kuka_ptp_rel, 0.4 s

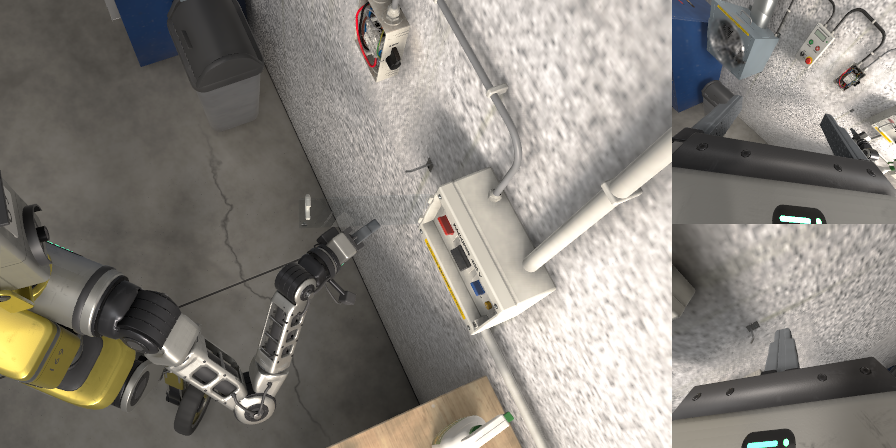R joints -14 40 47 133 29 -67 -59, 396 -525 1103, 86 -44 -26, -16 26 -95, 0. L joints 60 76 26 132 -70 94 54, 272 274 1341, 85 -43 -30, -32 -88 35, 110. Torso joints 420. Camera -68 -556 2374, 33 8 -94, 37 -93 5

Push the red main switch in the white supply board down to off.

R: PTP_REL {A1 -2.38, A2 8.09, A3 21.15, A4 -2.25, A5 20.22, A6 -11.91, A7 -7.98}
